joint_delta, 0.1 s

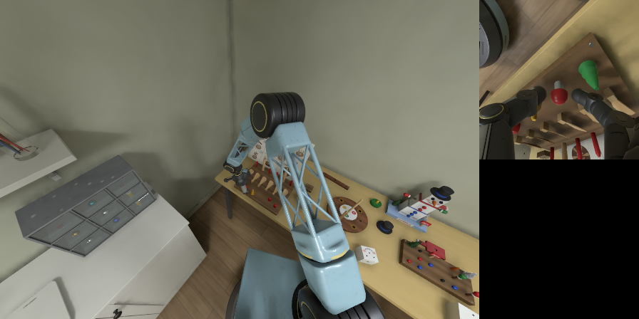R joints -31 52 10 105 -47 35 57, 599 335 853, 15 -25 -96, 93 38 4, 37, tips 0 -31 176, 30 125 157, 0 29 178, -30 125 157. Torso joints 608. Base. Camera 17 224 1759, 66 17 -74, 25 -97 0

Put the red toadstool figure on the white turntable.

R500499500501500499500497t500503500i500499500m500497500r500499500 B500500500
